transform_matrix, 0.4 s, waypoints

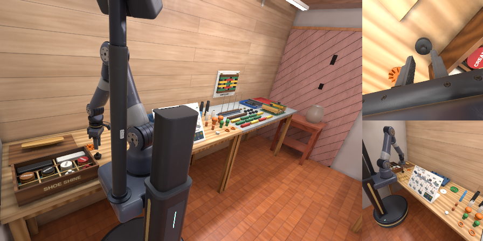R 375 110 84, 0 0 -100, -83 55 0, 32. Base. Camera -592 360 688, 69 -61 -39, -62 -78 12
matrix: -0.554 -0.832 0.000 0.375 -0.832 0.554 0.002 0.110 -0.002 0.001 -1.000 0.084; gripper: 0.032
base: 0.000 0.000 0.000

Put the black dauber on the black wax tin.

matrix: -0.555 -0.832 0.000 0.375 -0.832 0.554 0.002 0.113 -0.001 0.001 -1.000 0.035
